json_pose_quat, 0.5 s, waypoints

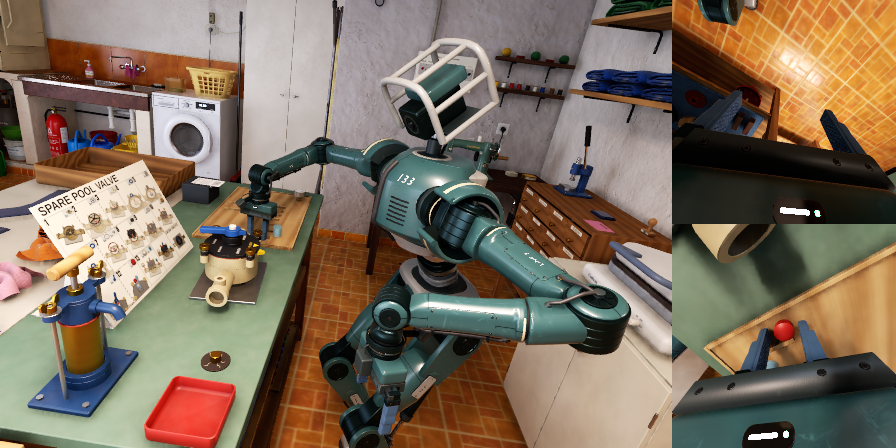R 422 -337 849, 0 0 -100, 82 -57 0, 40. L 281 403 853, 0 0 -100, 0 100 0, 110. Base. Camera 571 916 1437, -29 -88 -38, -96 27 12
{"right": {"position": [0.422, -0.337, 0.849], "rotation": [0.001, -0.885, -0.465, -0.003], "gripper": 0.040}, "left": {"position": [0.281, 0.403, 0.853], "rotation": [0.000, 0.000, -1.000, 0.000], "gripper": 0.110}, "base": [0.000, 0.000, 0.000]}

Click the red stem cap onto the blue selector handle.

{"right": {"position": [0.422, -0.337, 0.843], "rotation": [0.001, -0.887, -0.461, -0.003], "gripper": 0.015}, "left": {"position": [0.280, 0.403, 0.854]}}
